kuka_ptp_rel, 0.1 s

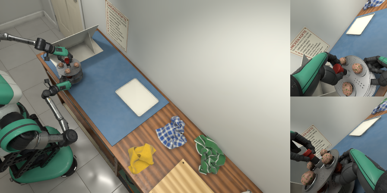R joints 49 16 -70 121 -27 -82 146, 497 108 117, 64 72 -25, 75 -66 0, 29, tips 15 16 124, 15 77 126, 6 43 72, -10 41 64, -21 39 58. L joints 142 57 -114 115 89 -60 37, 528 157 213, 9 3 -100, -93 37 -7, 16, tips 16 -35 123, 24 -67 125, 5 -67 125, -10 -43 56, -22 -42 51. Torso joints 206. Base. Camera 227 -820 1354, 42 31 -85, 74 -65 13

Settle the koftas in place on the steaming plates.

R: GRIP(28.9)
R: SET_ring({ring_x 0.0, ring_y -1.0, ring_z 0.7})
L: GRIP(1.7)
